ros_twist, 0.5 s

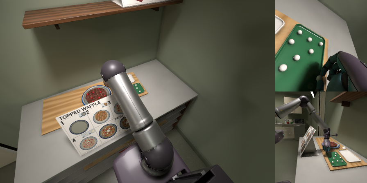R 585 -97 40, 1 0 -100, -30 -95 0, 3, tips 17 33 106, 18 59 108, 6 43 69, -10 40 61, -21 39 56. Base. Camera 11 116 808, 56 -32 -76, -49 -87 0

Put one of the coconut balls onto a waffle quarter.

twist: {linear: {x: 0.050, y: 0.169, z: 0.036}, angular: {x: 0.00, y: 0.00, z: 0.30}}
gripper: {position: 0.000}
thumb: {thumb_x: 0.000, thumb_y: 0.002, thumb_z: -0.001}
index: {index_x: 0.002, index_y: -0.003, index_z: 0.000}
middle: {middle_x: 0.000, middle_y: 0.002, middle_z: -0.006}
ring: {ring_x: 0.000, ring_y: 0.003, ring_z: -0.004}
little: {little_x: 0.000, little_y: 0.002, little_z: -0.003}
cmd_vel: {linear: {x: 0.000, y: 0.000}, angular: {z: 0.000}}
